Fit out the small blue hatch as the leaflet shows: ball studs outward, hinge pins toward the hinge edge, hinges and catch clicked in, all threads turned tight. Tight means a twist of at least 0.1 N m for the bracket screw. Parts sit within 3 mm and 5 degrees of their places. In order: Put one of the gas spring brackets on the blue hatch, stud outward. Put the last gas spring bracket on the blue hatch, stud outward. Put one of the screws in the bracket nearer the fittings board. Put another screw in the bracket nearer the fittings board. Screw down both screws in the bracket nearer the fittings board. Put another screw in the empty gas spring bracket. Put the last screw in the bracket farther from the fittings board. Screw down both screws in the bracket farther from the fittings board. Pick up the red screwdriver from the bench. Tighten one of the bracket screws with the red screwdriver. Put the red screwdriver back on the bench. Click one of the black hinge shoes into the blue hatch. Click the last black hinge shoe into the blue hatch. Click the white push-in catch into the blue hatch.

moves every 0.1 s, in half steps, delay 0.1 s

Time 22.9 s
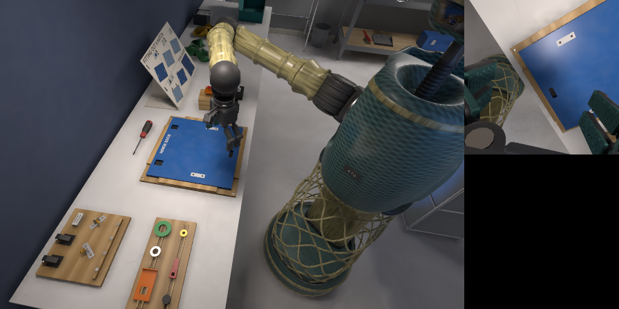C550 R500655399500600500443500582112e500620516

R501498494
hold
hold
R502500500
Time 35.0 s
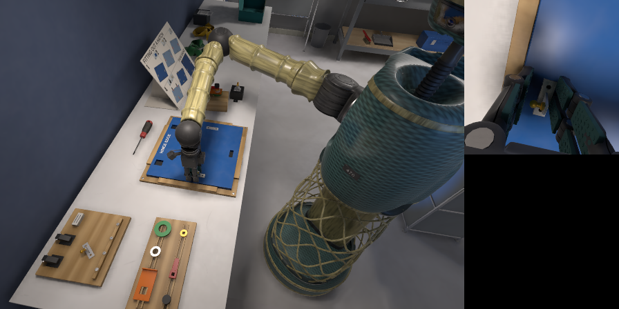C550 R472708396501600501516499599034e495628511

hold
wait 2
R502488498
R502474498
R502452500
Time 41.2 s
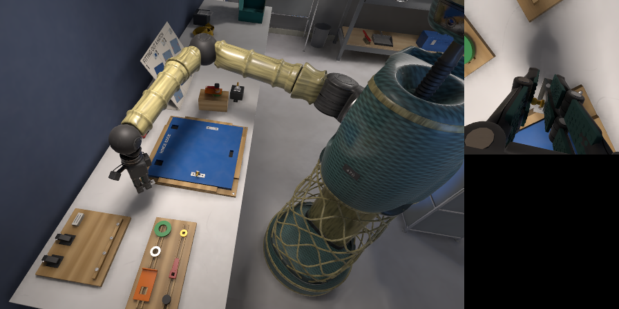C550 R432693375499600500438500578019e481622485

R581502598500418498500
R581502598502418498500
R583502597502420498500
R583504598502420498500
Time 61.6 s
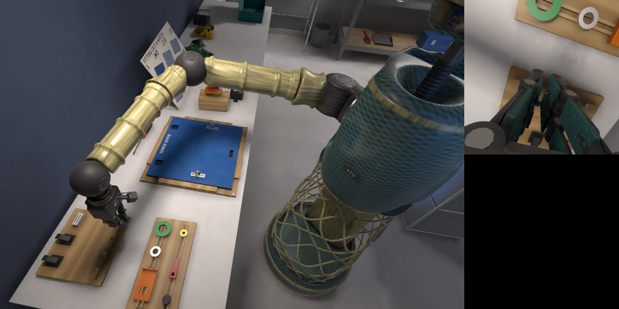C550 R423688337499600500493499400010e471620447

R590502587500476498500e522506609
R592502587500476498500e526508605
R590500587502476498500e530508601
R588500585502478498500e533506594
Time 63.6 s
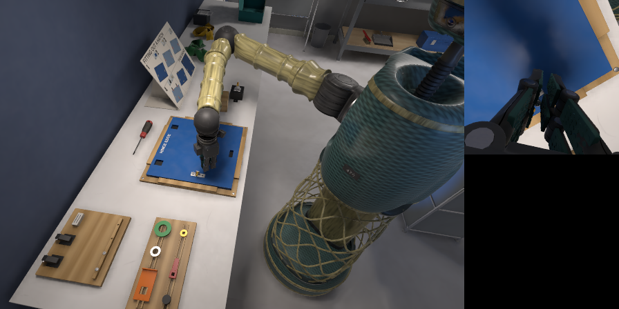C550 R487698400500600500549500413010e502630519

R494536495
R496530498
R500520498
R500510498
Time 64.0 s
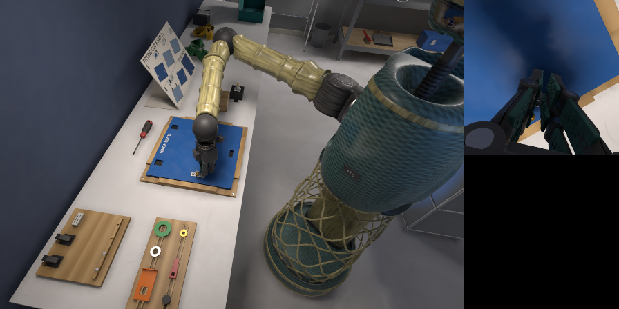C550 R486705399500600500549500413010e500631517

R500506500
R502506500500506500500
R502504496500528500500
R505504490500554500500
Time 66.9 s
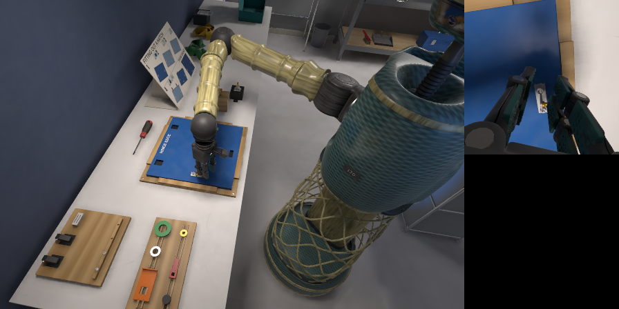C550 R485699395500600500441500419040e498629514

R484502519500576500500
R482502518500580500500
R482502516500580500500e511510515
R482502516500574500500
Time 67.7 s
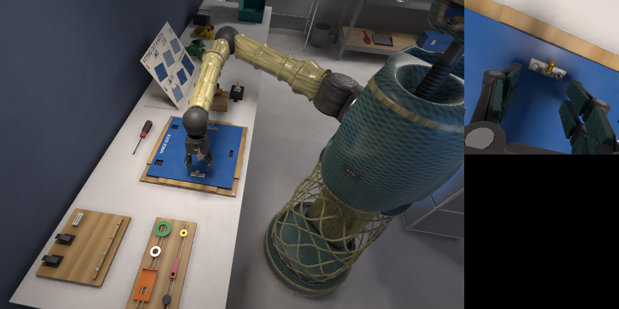C550 R478700402500600499400500510064e502631519

hold
hold
hold
R502516498
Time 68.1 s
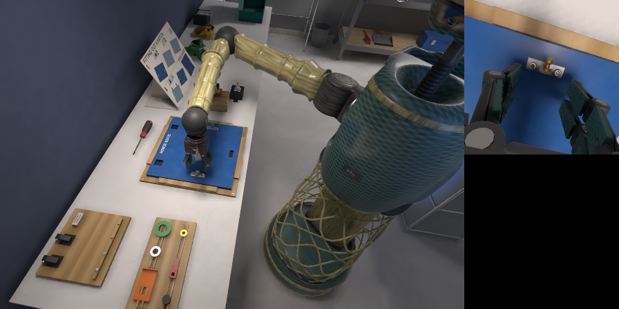C550 R477700402500600500401500516064e502631519

R502534496
R500536498
R500526500498500500489
R496512502
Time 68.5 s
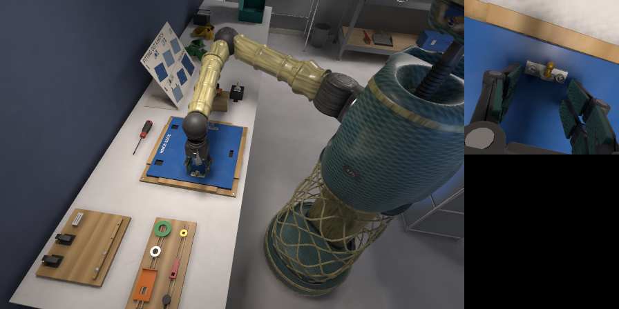C550 R477706402500600500401500516064e501631519

R490502501
R488498481
R492498463
R505498468
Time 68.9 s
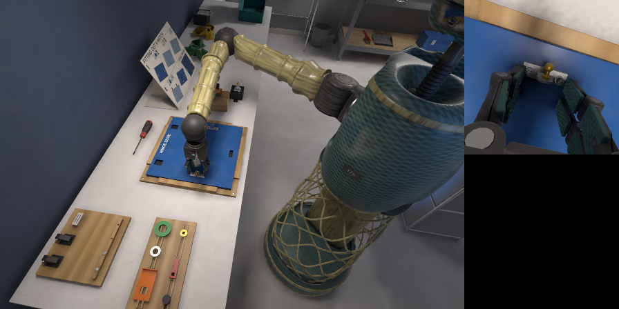C550 R476708400501600499401501515053e499631516

R519498492500500502500
R524498524
R516498544
R503496534
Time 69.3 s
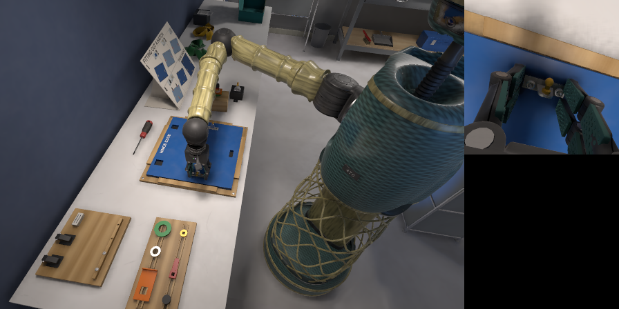C550 R478708399500600499401500515054e500631517

R487496509
R480500474
R486502454
R503500464
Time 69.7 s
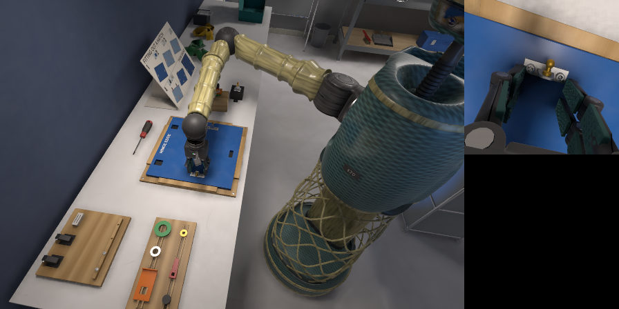C550 R476708400500600499401501515054e499631516

R521498492
R524498524
R516498544
R503498534
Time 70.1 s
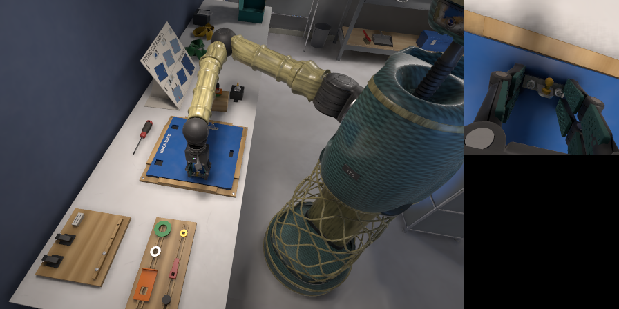C550 R478708399500600499401500515054e500631517

R487498507
R480498474e476504474
R486500454
R503498466
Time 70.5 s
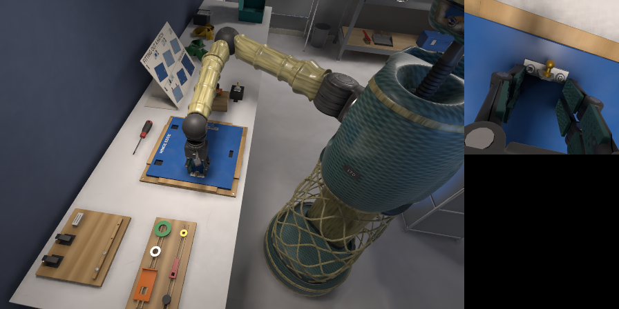C550 R476707402500600499401500515054e501632518

R519498492
R524498524
R516500544
R503498534
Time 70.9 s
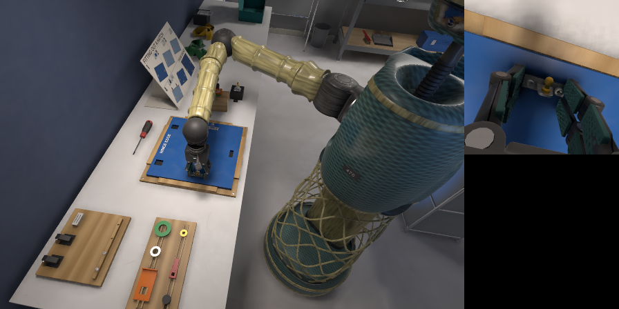C550 R478708399500600499401500515054e500632517

R487496509
R480498474
R486502454
R503500466
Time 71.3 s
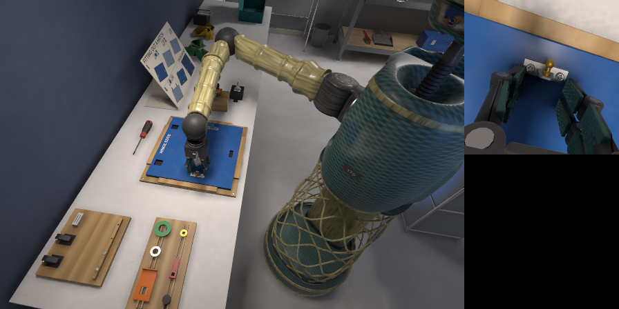C550 R476707402500600499401500515054e501632518

R521502492
R524500524
R516498544
R501498532
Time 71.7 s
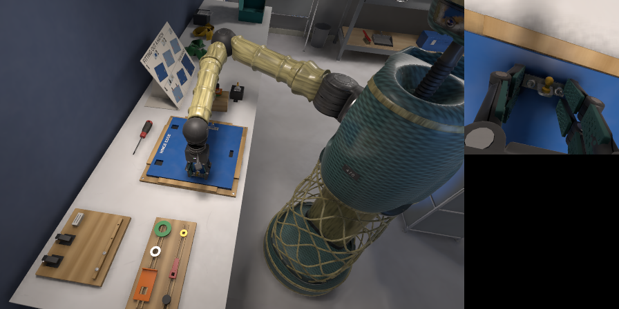C550 R478708400500600499401500515054e500631517

R485496505
R480498474
R486500456
R497500470
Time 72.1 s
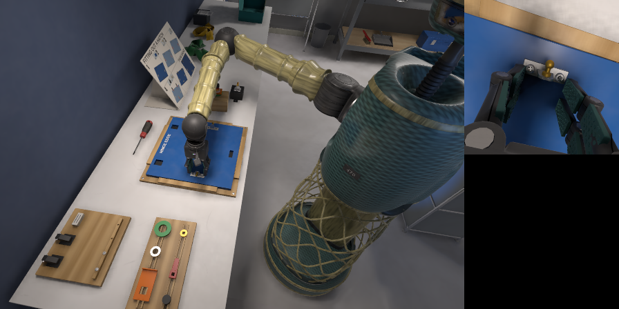C550 R476707402500600499401500515054e501631518

R509498495
hold
hold
R502500498
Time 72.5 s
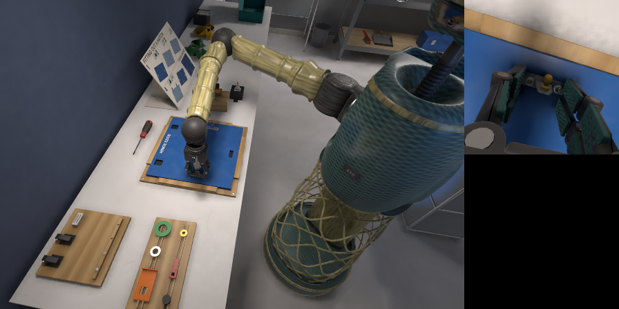C550 R477707399500600499401500516053e499631516

hold
hold
R506500499
R512502499
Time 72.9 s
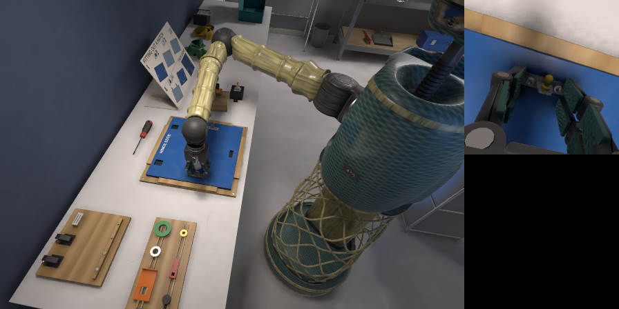C550 R477707399500600499401500515053e499631516

R514502517
R513502535
R501502530
R485502507
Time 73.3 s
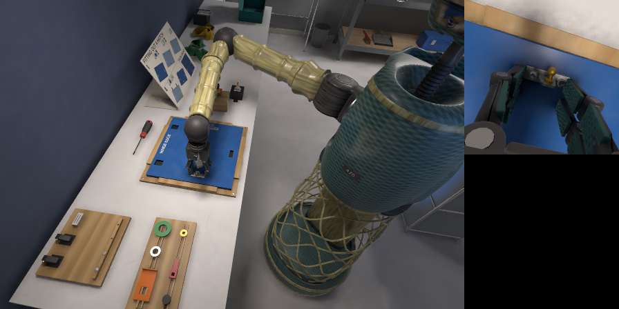C550 R478707402499600499401499516054e502631519

R478500474
R486500454e466500460
R503498464
R519498490
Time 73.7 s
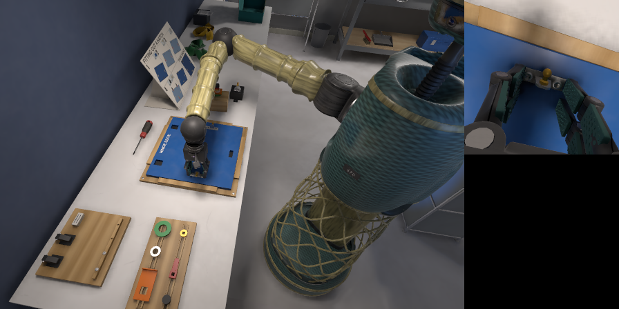C550 R476708399501600500401501515054e499631516

R522500524
R514500544
R501498534
R485498509
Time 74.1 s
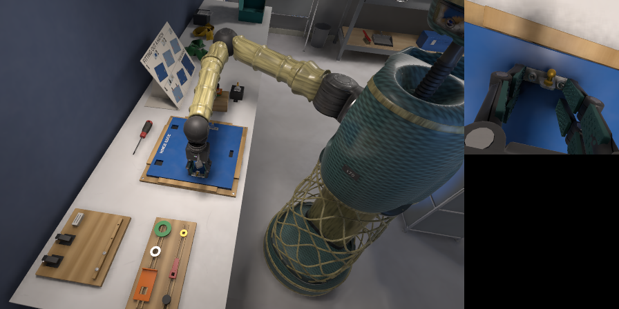C550 R478708402499600499401500515054e502632519

R480500474
R486500454
R503498466
R519498492
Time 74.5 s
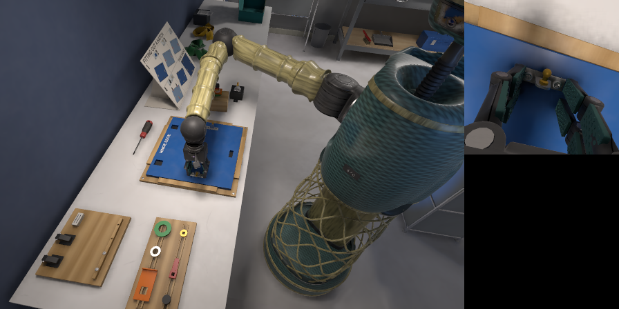C550 R476708399501600500401501515054e499631516

R522500524
R514500544
R501498532
R485498507
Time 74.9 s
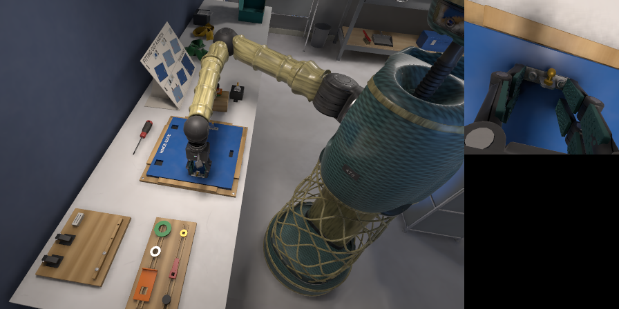C550 R478708402499600499401500516053e502632519

R480500474
R486502454
R503502466
R519500492
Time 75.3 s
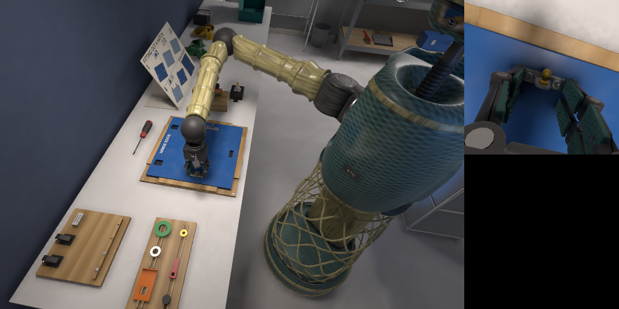C550 R476708398501600499401501515053e498631514

R524500526
R516500544
R501500534
R485500507
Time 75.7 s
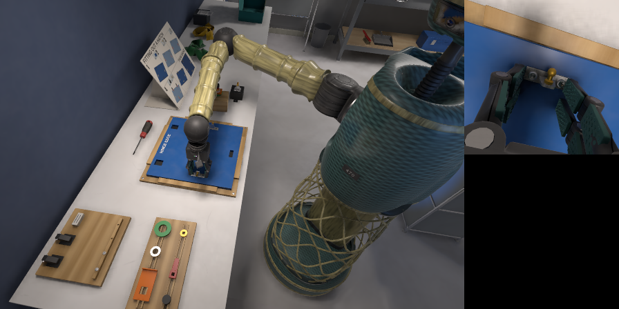C550 R478708402499600499401499516054e502631519

R478498476
R488500459e467500463
R503500468
R519500494
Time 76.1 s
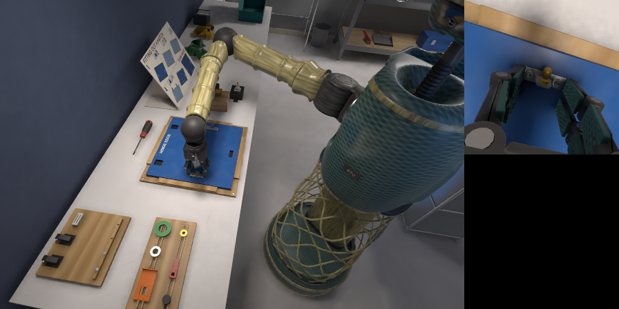C550 R476708400501600499401501515053e499631516

R524500522
R516500538
R499500528
R483500506
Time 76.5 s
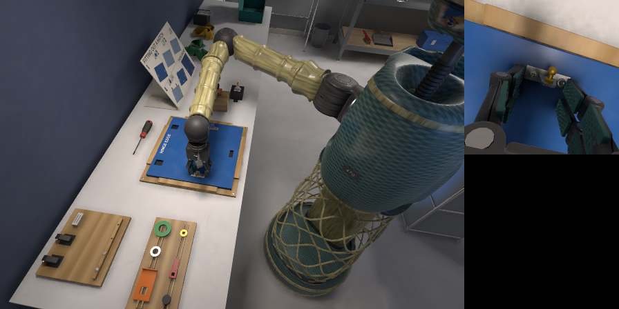C550 R478708403499600499401500516053e503632520

R480500476
R488500459
R503500470
R519500494
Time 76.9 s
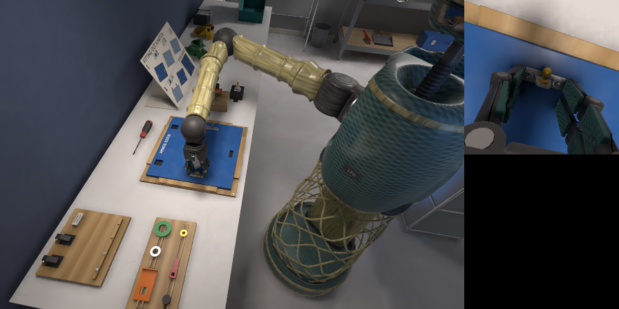C550 R476708400501600499401501515053e499631516

R522498520
R515500534
R506500523
R498498502
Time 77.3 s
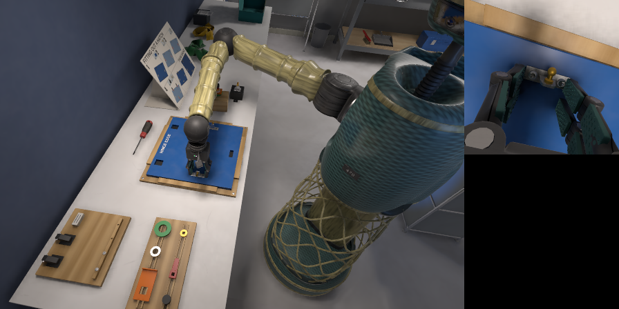C550 R478708403499600499401500516053e502632520

R494498495
hold
R500500500
hold
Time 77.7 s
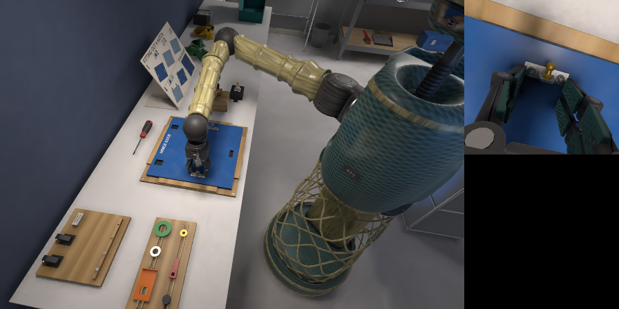C550 R477708402500600499401500516053e502632519

hold
R494500499
R488500499
R490500483
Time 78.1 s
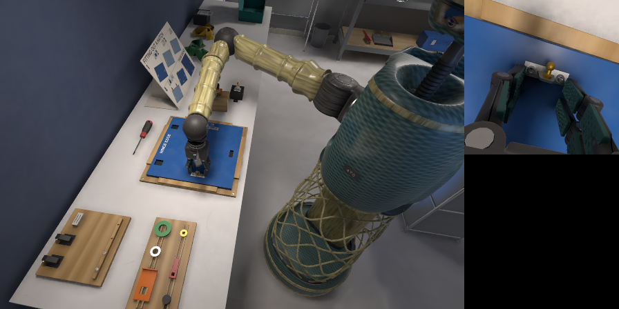C550 R477708403500600499401500515053e502631519

R491500467
R505500474
R521500494
R524500522
